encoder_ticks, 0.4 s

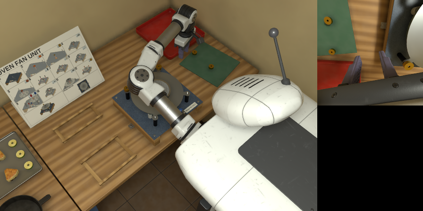R joints -12 107 85 88 73 95 85, 696 -303 188, 0 0 -100, -30 95 0, 38. Torso joints 641. Base. Camera -26 486 1311, 42 -37 -83, -66 -75 0
1910,3262,3017,3046,2883,3134,3021,38,641,0,0,2048

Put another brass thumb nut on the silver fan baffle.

1992,3266,3074,3017,2876,3086,2564,38,642,0,0,2048
